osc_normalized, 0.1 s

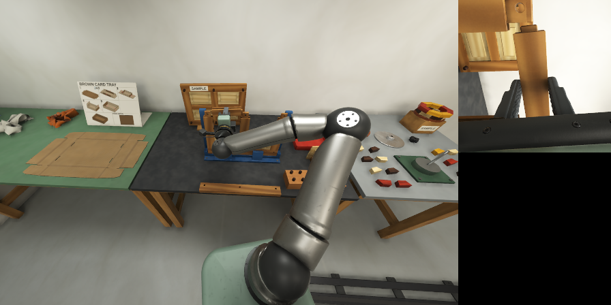R 616 53 313, 98 -21 1, 0 6 100, 35. Base. Head -9 47. Camera 11 137 705, 67 -11 -73, -16 -99 0

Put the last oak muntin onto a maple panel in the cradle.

[-0.002, 0.001, -0.019, 0.000, 0.000, 0.000, 0.54, 0.000, 0.000, 0.000, 0.000, 0.000]
